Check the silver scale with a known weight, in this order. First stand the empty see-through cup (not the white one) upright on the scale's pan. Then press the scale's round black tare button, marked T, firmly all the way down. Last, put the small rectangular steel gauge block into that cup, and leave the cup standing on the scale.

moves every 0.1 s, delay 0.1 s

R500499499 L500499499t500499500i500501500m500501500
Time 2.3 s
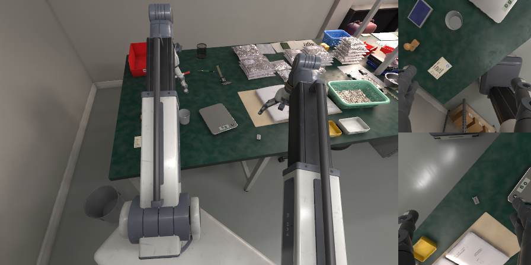C553 R586643376501600500419501558126t500425646i512574647m488574647e580588352 L473619402500600500582500443126t500575645i512426647m488426647e475568379

L501504502t500491500i500509500m500509500
L502513506t500488500i500512500m500512500
L504525513t500489500i500511500m500511500
L506537520t500491500i500511500m500511500
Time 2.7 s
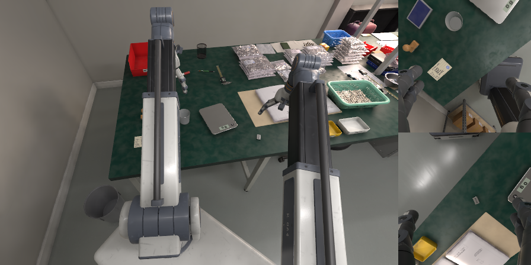C553 R586643376501600500419501558126t500425646i512574647m488574647e580588353 L474624405500600500582500443110t500564646i512437647m488437647e476573382

L508545524t500493500i500510500m500510500
L508548526t500494500i500504500m500504500
L508549526t500495500i500504500m500504500
L508550526t500500501i500504500m500504500
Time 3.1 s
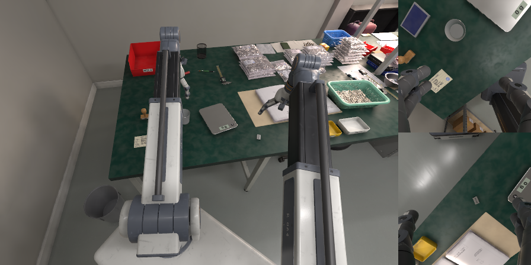C553 R586643376501600500419501558126t500425646i512574647m488574647e580588353 L477646417500600499582500443093t500556646i512445647m488445647e478589392

L508550525t500489501i500514500m500514500
L507550523t500498500i500501500m500501500
L506550521501499500500t500490499i500507500m500507500
L505550518t500503499i500494500m500494500
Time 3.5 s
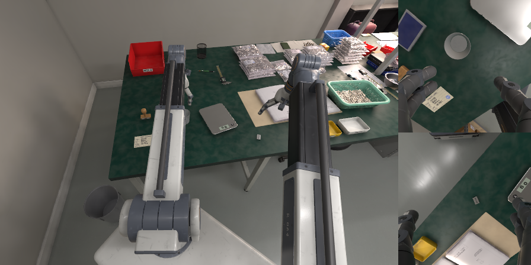C553 R586643376501600500419501558126t500425646i512574647m488574647e580588353 L480665426500600499582500443082t500551647i512452647m488452647e481606401

L504542512t500503499
L502531506
L501518502
hold
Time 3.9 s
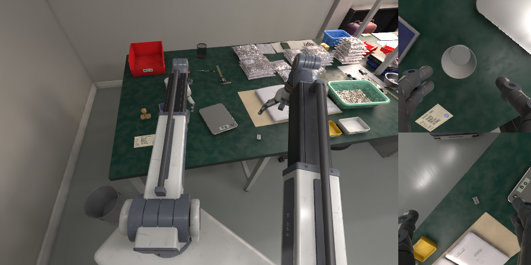C553 R586643376501600500419501558126t500425646i512574647m488574647e580588352 L481680430500600500582500443089t500554646i512448647m488448647e482618405

hold
hold
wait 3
L500497498
L500496498
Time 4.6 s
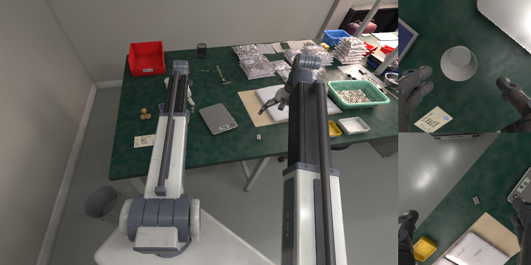C553 R586643376501600500419501558126t500425646i512574647m488574647e580588353 L481680430500600500582500443089t500554646i512448647m488448647e482618405

L500497498
hold
hold
L496502504
L492508509500500499500
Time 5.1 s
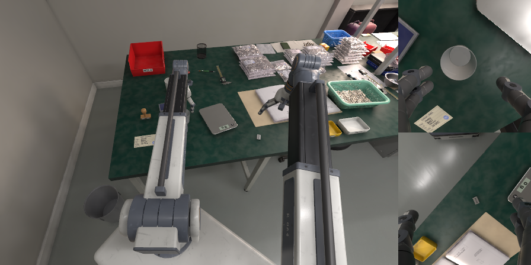C553 R586643376501600500419501558126t500425646i512574647m488574647e580588353 L481680430500600500582500443089t500554646i512448647m488448647e481618405

L493519508
L496529504
L499533500
L500531499
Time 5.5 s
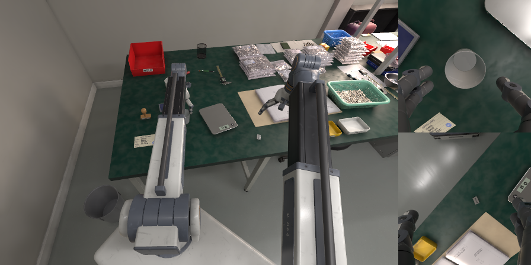C553 R586643376501600500419501558126t500425646i512574647m488574647e580588352 L479689433500600500582499443089t500554646i512447647m488447647e479628408

L501525499
L501518499
L500509499
hold
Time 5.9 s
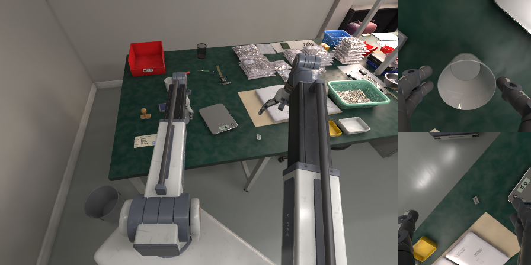C553 R586643376501600500419501558126t500425646i512574647m488574647e580588353 L479699433500600500582499443089t500554646i512447647m488447647e479635408

hold
hold
Lt500489500i500507500m500507500
Lt500485500i500511500m500511500
Lt500487500i500511500m500511500
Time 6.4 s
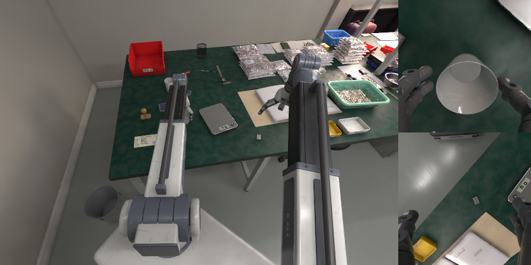C553 R586643376501600500419501558126t500425646i512574647m488574647e580588353 L479699433500600500582500443082t500549646i512450647m488450647e479635408

Lt500494500i500511500m500511500
Lt500498500i500511500m500511500
Lt500498500i500505500m500505500
Lt500500499i500500499m500500499
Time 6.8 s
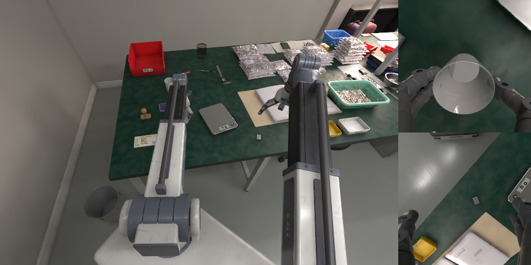C553 R586643376501600500419501558126t500425646i512574647m488574647e580588353 L479699433500600500582500443062t500542646i512462647m488462647e479635408

Lt500495499i500501499m500501499
Lt500491499i500505499m500505499
Lt500489499i500507499m500508499
R505498497500501500500 L500493498
R513498494500503500500 L500485498t500490499i500509499m500510499
R525498489500505500500 L505475499
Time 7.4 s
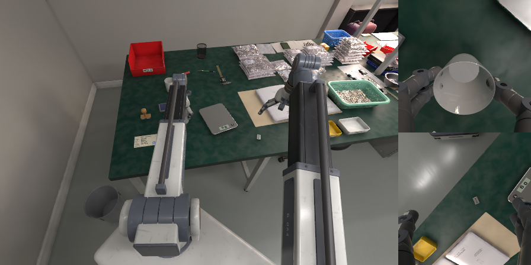C553 R588643376501600500420501560126t500425646i512574647m488574647e582588352 L479697433500600500582500443060t500539645i512462646m488462646e479633408

R536499485500507500500 L515468500
R545499482500508500500 L529471501
R549499480501509500500 L541484502
R549498480501510500500 L550494503
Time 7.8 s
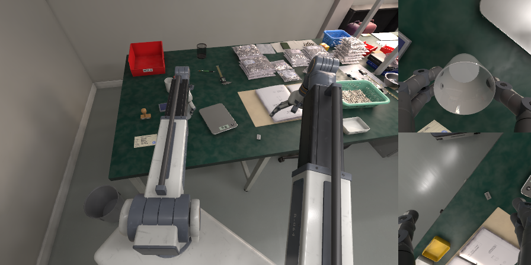C553 R602643370500600499425501567126t500425646i512574647m488574647e596588346 L487687433500600500582500443060t500539645i512463646m488462646e488625408

R547498481500510500500 L553498504
R540498484499508499500 L553499504
R530499487500506499500 L553499503
R518499492 L552499503
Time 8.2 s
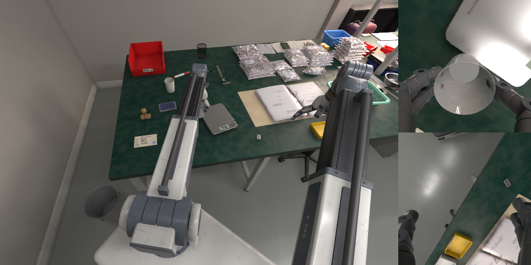C553 R621643363500600500435500576126t500425646i512574647m488574647e610588341 L510687436500600500582500443060t500539645i512463646m488462646e506625411

R508499496500501500500 L551499503
L542505502
L529513501
L515517500
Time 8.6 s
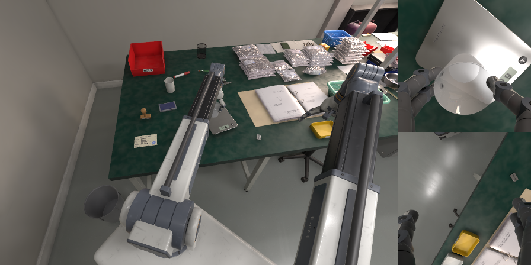C553 R624643362500600500436500577126t500425646i512574647m488574647e612588341 L526689437500600500582500443060t500539645i512463646m488462646e521627413

L506515499
L501509499
hold
hold
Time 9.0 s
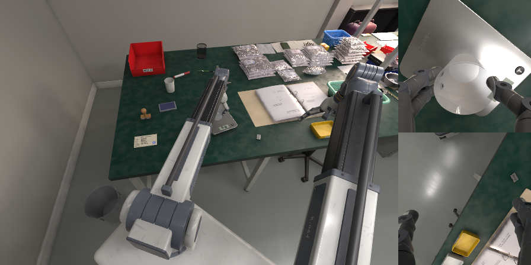C553 R621638358500600500436501577126t500425646i512574647m488574647e609582336 L527690433500600500582500443060t500539645i512463646m488462646e520626409

hold
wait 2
R499497498
hold
hold
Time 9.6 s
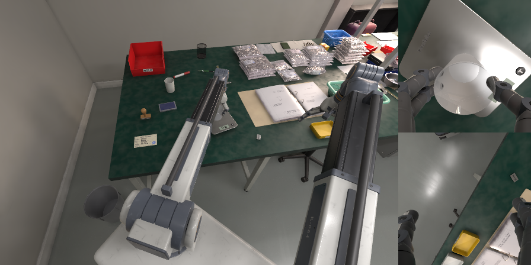C553 R621638358500600500436501577126t500425646i512574647m488574647e609582336 L527689433500600500582500443060t500539645i512463646m488462646e520626409

hold
L500499499m500508499
Lt500496501i500502501m500502501
Lt500511504i500490503m500490503
Lt500524503i500472502m500473502
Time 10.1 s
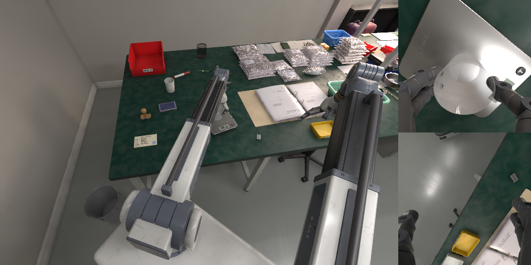C553 R623643362500600500436501577126t500425646i512574647m488574647e611587340 L529695437500600500582500443063t500541647i512461648m488460648e522631413

Lt500531500i500467500m500468500
Lt500525497i500476498m500477498
Li500487497m500487497
Lt500507498i500494498m500494498
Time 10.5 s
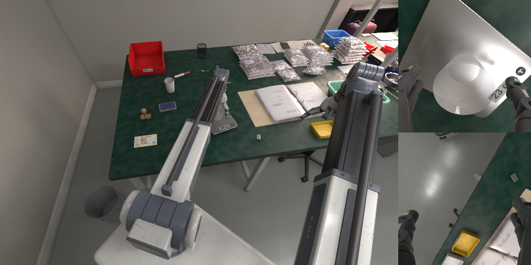C553 R621638358500600500436501577126t500425646i512574647m488574647e609582336 L527690433500600500582500443126t500572646i512429647m488429647e520626409

Lt500503499
Lt500503499
L500496499t500496500i500504500m500504500
L500488499t500488500i500512500m500512500
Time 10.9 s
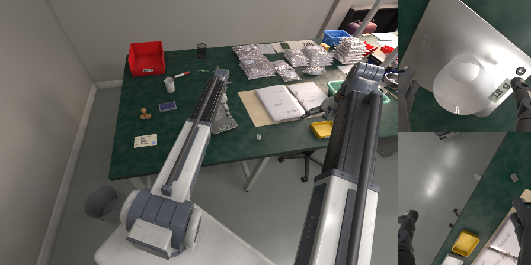C553 R623643362500600500436501577126t500425646i512574647m488574647e611587340 L529695437500600500582500443126t500574646i512427647m488427647e522631413

L500477499
L501466496501497501500t500490499i500511499m500511499
L504462491502493502500t500493499i500511499m500510499
L508474484504488502500t500494500i500504500m500504500
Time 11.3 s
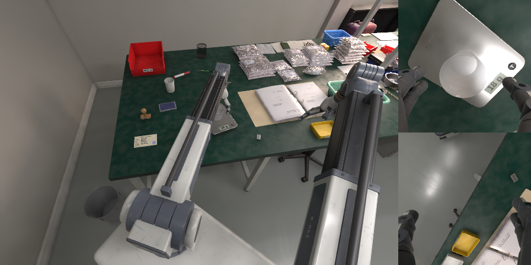C553 R623643362500600500436501577126t500425646i512574647m488574647e611587340 L530683436499600501585501447101t500561646i512442646m488442647e523621410

L510490480505484503500t500494500i500505500m500505500
L511502478506481504500t500499500i500502500m500502500
L511505479506481504500t500496501i500510500m500510500
L510507480506481504500t500501500i500502500m500502500
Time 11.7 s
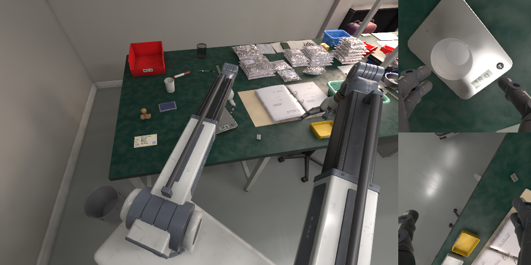C553 R623643362500600500436501577126t500425646i512574647m488574647e611587341 L534682428493599508595509470092t500556646i512447646m488447646e530621399

L510508482506481504500t500498500i500502500m500502500
L509509483506481504500t500498499i500498500m500498500
L508510485506481504500
L506513488506482503500
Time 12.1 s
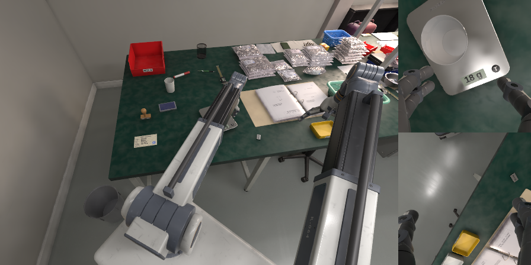C553 R621638358500600500436501577126t500425646i512574647m488574647e609582336 L535681417485598514599516497088t500554645i512449646m488449647e534620386

L504514491505483503500i500499500
L503512494504486503500
L501509497503490502500
hold
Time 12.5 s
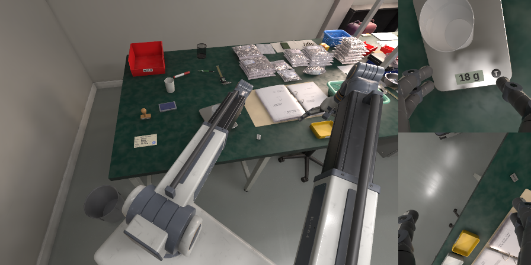C553 R621638358500600500436501577126t500425646i512574647m488574647e609582336 L537687415478596516596519518088t500553645i512449647m488449647e539625383

hold
L500498499
hold
L500500499
L499508499
L499516499
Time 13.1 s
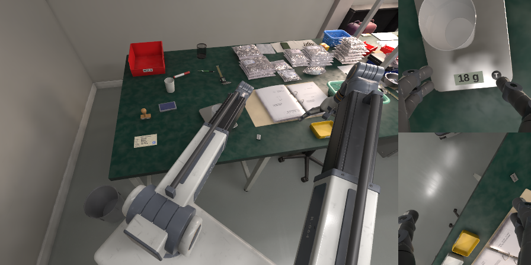C553 R621638358500600500436501577126t500425646i512574647m488574647e609582336 L537688415478596516596519518088t500553645i512448647m488449647e539627383

L499520500
L500518499
L499514499
L499510499
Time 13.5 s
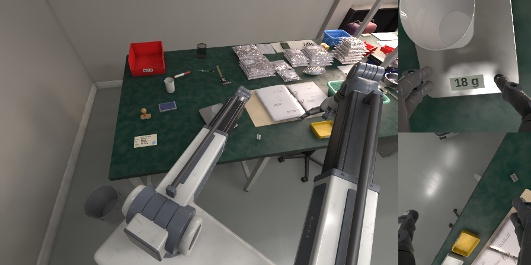C553 R621638358500600500436501577126t500425646i512574647m488574647e609582336 L537695415478596516596519518088t500553645i512448647m488449647e539633383

L499505499
hold
Lt500500501
hold
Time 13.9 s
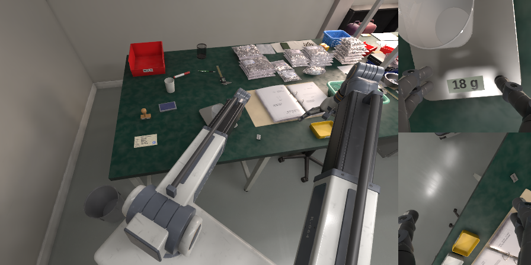C553 R623643362500600500436500577126t500425646i512574647m488574647e611587341 L539702420479596517597517519087t500553645i512448647m488449647e540639387

L499502499t500495501i500504500m500504500
L500494499t500488495i500512494m500512494
L502484498500501502500t500488494i500512493m500512493
L512475493503505502500t500490494i500513488m500513488
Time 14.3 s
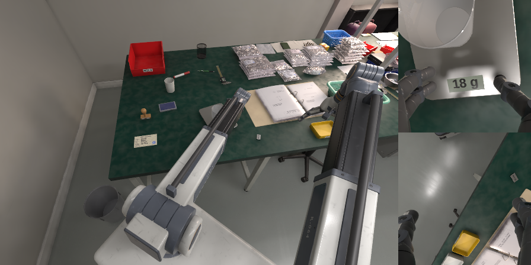C553 R621638358500600500436501577126t500425646i512574647m488574647e609582336 L537693415479596517597518518064t500542641i512460641m488460641e538632383

L524473487507509500500t500493493i500512488m500512488
L535483482509513499500t500488489i500512491m500511491
L540495479511515499500t500490491i500511496m500511496
L543502478511516499500m500507499
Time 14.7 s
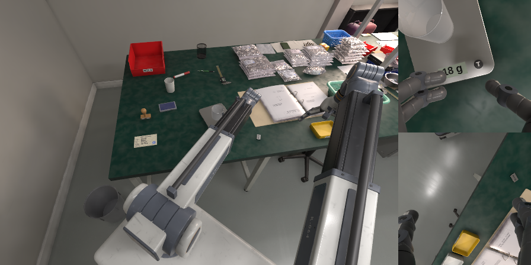C553 R621638358500600500436501577126t500425646i512574647m488574647e609582336 L552688408484593533599516502039t500530630i512474631m488474631e546627370

L543503478511516498500t500497498
L542503479511516498500t500497500
L541503479511516498500t500496500i500501499
L541504479511516498500t500506503i500502499m500502499
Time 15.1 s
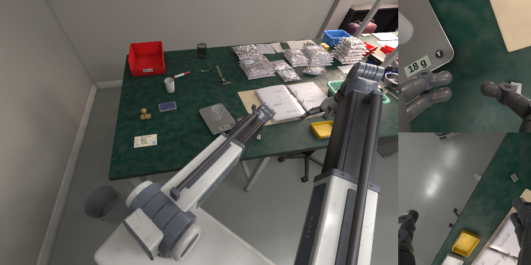C553 R621638358500600500436501577126t500425646i512574647m488574647e609582336 L570690400495587549597515482033t500527629i512477631m488476631e555632354

L540505479511516498500t500497500i500500499m500501500
L537507481511516498500
L532508484510515497500
L521509488508511498500
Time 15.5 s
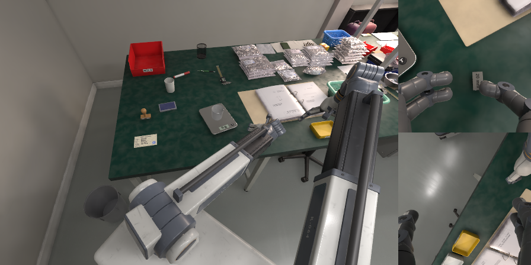C553 R621638358500600500436501577126t500425646i512574647m488574647e609582336 L583692394508580560592517466031t500525630i512477630m488477631e560638341

L512508493506508498500
L505505496
hold
L499499499500500500500
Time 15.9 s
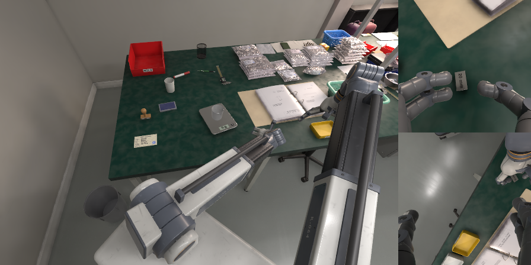C553 R621638358500600500436501577126t500425646i512574647m488574647e609582336 L587695393513576563590518460030t500524630i512477630m488477631e560642338

hold
L498500501
L497506504
L495513507500501500500
L495519509
L496520508
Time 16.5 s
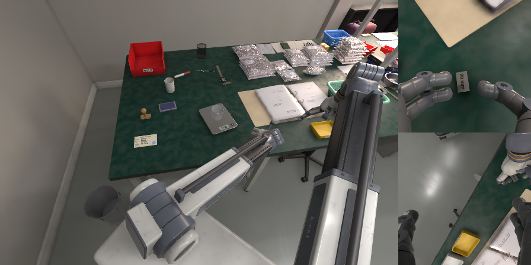C553 R621638358500600500436500577126t500425646i512574647m488574647e609582336 L585699395514576563590518459030t500524630i512477630m488477631e559646341

L497517506
L498512503
hold
L500501499
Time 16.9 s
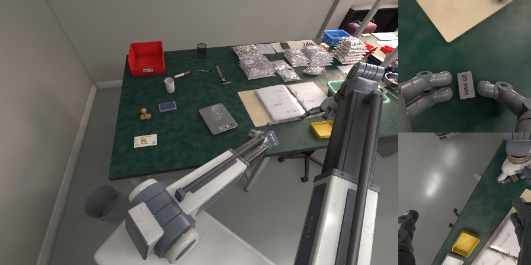C553 R621638358500600500436501577126t500425646i512574647m488574647e609582336 L585706397514576563590518459030t500524629i512477630m488477631e559651342

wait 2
Lt500496500i500504500m500505499
hold
Li500504500
Lt500497500i500504500m500505500
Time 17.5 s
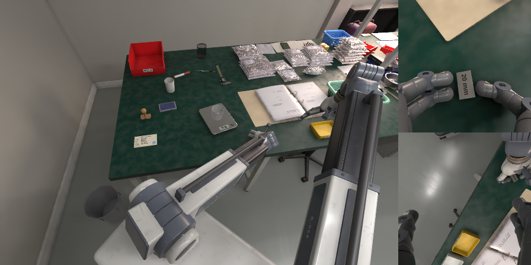C553 R621638358500600500436501577126t500425646i512574647m488574647e609582336 L585706397514576563590518459024t500521629i512480630m488480630e559651342

Lt500497500i500504500
Li500504500m500504500
Lt500497500i500504500m500505500
Lt500497500i500504501
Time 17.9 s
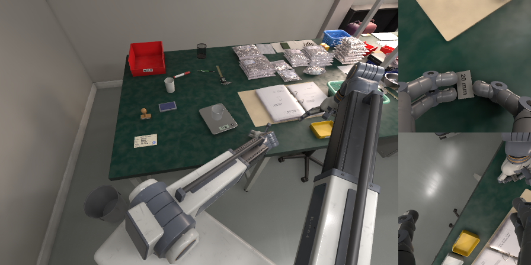C553 R621638358500600500436501577126t500425646i512574647m488574647e609582336 L585706397514576563590518459016t500518630i512485630m488484630e559651342

Lt500496500i500504501m500505501
Lt500502499i500505500m500499500
Lt500502499i500505500
Li500505500m500499500
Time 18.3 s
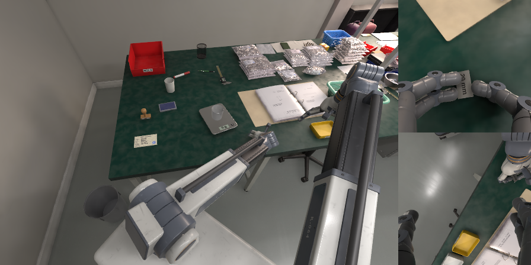C553 R623643362500600500436501577126t500425646i512574647m488574647e611587341 L587711401514576563590518459014t500518629i512489631m488484630e562656347

Li500505500
Li500505500
Lt500496499i500501499m500501500
Lt500494498i500502498m500504499
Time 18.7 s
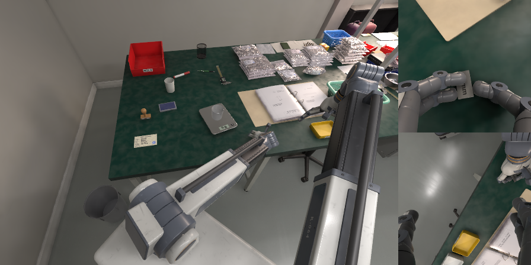C553 R621638358500600500436500577126t500425646i512574647m488574647e609582336 L585706397514576563590518459012t500518629i512494631m488484630e559651342

Lt500492497i500503497m500505498
Lt500494498
L499496500m500506498
L499489500m500507498
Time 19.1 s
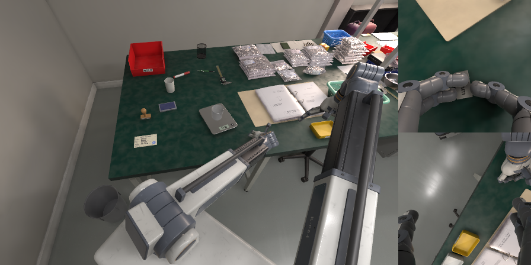C553 R621638358500600500436501577126t500425646i512574647m488574647e609582336 L585705397514576563590518459007t500515629i512497628m488484630e559651342

L497479502499500500500
L491469505497500501500t500497499i500499502m500505499
L481465511493500501500t500498499i500498502
L470465519489499502500
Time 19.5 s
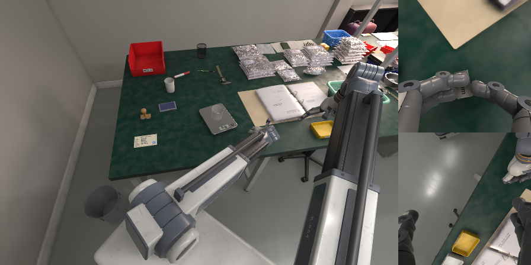C553 R621638358500600500436500577126t500425646i512574647m488574647e609582336 L580694400513581558589516458008t500515630i512496630m488484631e556641346

L462467524487499503500
L460467526486499503500
L459469526485499503500
L458470526485499503500t500497498
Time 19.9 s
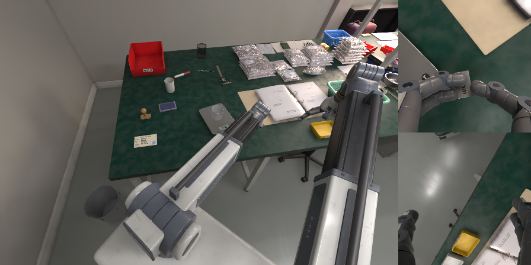C553 R621638358500600500436500577126t500425646i512574647m488574647e609582336 L565683409509590543589512457008t500515630i512495630m488485631e545625362

L457474527485499503500t500496498i500501499
L455479528485499503500m500505498
L454486530485498503500t500495497i500502499m500506497
L453492530485498503500
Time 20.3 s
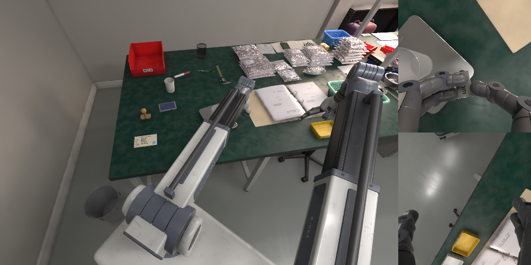C553 R621638358500600500436500577126t500425646i512574647m488574647e609582336 L545675422504598520590505457008t500515630i512496629m488484631e534615383

L454497529486499503500t500497498i500500501m500505498
L455498528486499503500i500499501m500504498
L463501523489499503500
L474505516492499502500
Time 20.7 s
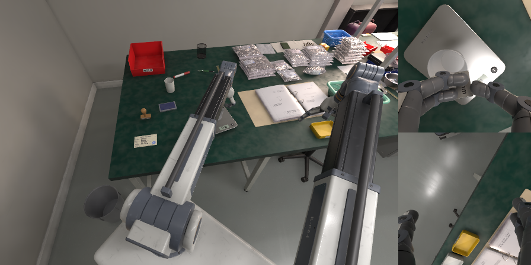C553 R621638358500600500436501577126t500425646i512574647m488574647e609582336 L528675432501600503590501457008t500515630i512496630m488484631e522614405

L486506507496500501500
L494503502
hold
hold
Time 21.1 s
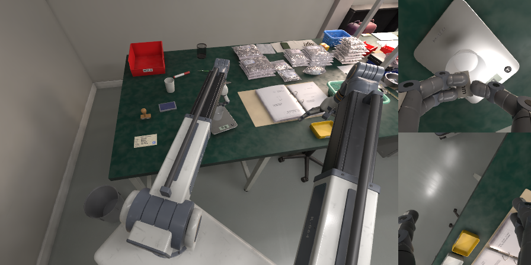C553 R623643362500600500436501577126t500425646i512574647m488574647e611587340 L528682437500600500590500457008t500515630i512496630m488484631e522621413

Lt500498499
L501502499
L502509499
L502516499
L501519499
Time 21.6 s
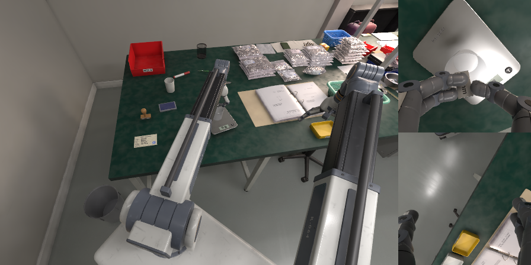C553 R623643362500600500436501577126t500425646i512574647m488574647e611587340 L529685437500600500590500457008t500516630i512496630m488485631e522624413

L500517499
L500513499
L500507499
L500502499
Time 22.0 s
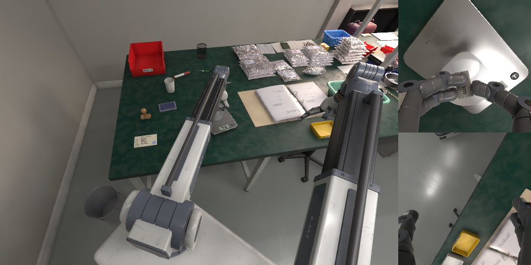C553 R623643362500600500436501577126t500425646i512574647m488574647e611587340 L529692437500600500590500457008t500516630i512496630m488485630e522629413

Lt500496498
Lt500495497i500500499
Li500501499m500504499
Lt500498498m500502499
